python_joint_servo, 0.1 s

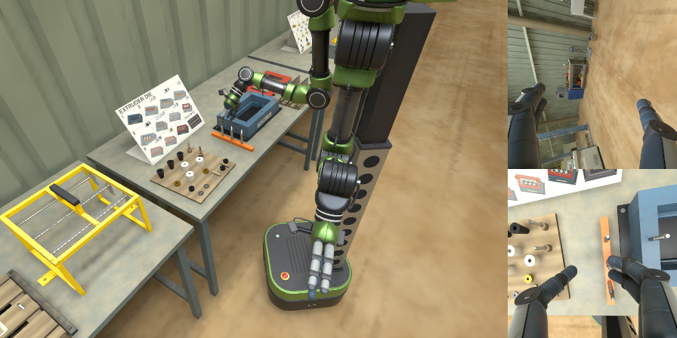R joints 30 -17 115 43 -77 91, 424 -325 1011, 29 -11 -95, -62 -78 -9, 44, tips 0 -31 145, 12 30 146, -12 30 146. L joints 68 -5 135 0 -100 0, 260 664 1246, 36 87 -34, -13 -32 -94, 126, tips 0 75 145, 12 -74 147, -12 -74 147. Torso joints 833. Base. Camera 417 932 1846, -8 -73 -68, -100 10 1
right.servo_j([0.521, -0.294, 2.008, 0.757, -1.340, 1.583])
right.gripper.move(0.044)
right.move_thumb(0.000, -0.031, 0.145)
right.move_index(0.012, 0.030, 0.146)
right.move_middle(-0.012, 0.030, 0.146)
left.servo_j([1.190, -0.089, 2.357, 0.006, -1.742, -0.005])
left.gripper.move(0.126)
left.move_thumb(0.000, 0.075, 0.145)
left.move_index(0.012, -0.074, 0.147)
left.move_middle(-0.012, -0.074, 0.147)
torso.move(0.833)
base.move(0.000, 0.000, 0.000)

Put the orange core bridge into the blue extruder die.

right.servo_j([0.517, -0.292, 1.972, 0.677, -1.417, 1.610])
left.servo_j([1.190, -0.090, 2.357, 0.005, -1.741, -0.005])
